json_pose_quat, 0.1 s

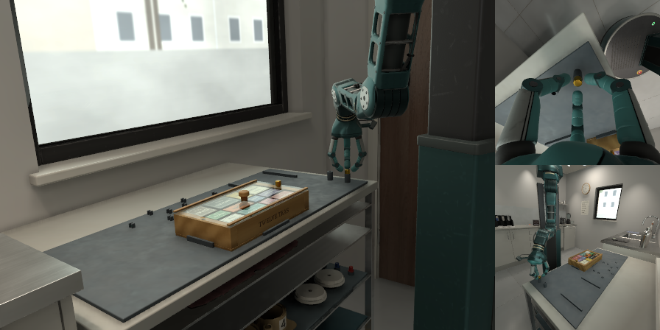R 474 -169 59, -1 0 -100, -78 63 0, 27, tips 0 -22 153, 19 11 153, -19 11 152. Base. Camera -572 655 381, 88 -41 -22, -43 -90 -6
{"arm": {"position": [0.474, -0.169, 0.059], "rotation": [0.004, 0.433, -0.902, 0.000], "gripper": 0.027, "thumb": [0.000, -0.022, 0.153], "index": [0.019, 0.011, 0.153], "middle": [-0.019, 0.011, 0.152]}, "base": [0.000, 0.000, 0.000]}

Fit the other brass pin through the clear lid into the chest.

{"arm": {"position": [0.474, -0.169, 0.053], "rotation": [0.002, 0.432, -0.902, 0.001], "gripper": 0.021, "thumb": [0.000, -0.018, 0.153], "index": [0.015, 0.008, 0.153], "middle": [-0.016, 0.010, 0.152]}}
